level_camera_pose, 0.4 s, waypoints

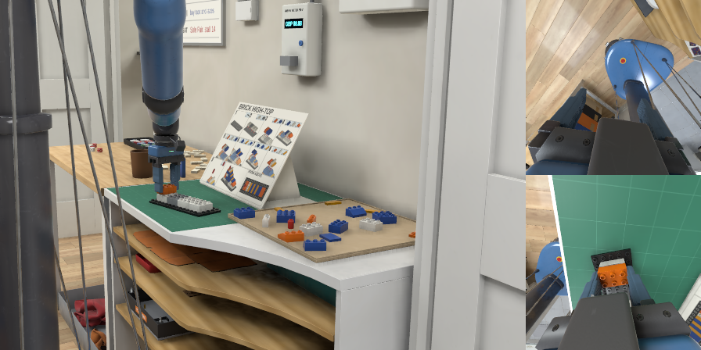R -274 404 1854, 0 100 0, 71 0 71, 46. L -573 352 1534, -2 100 -8, 90 -1 -43, 94. Base. Camera 451, 0 19 98, 100 -1 0
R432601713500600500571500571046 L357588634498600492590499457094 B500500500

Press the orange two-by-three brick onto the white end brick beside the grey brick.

R432603713500600500571500571037 L357588634497600492590499457094
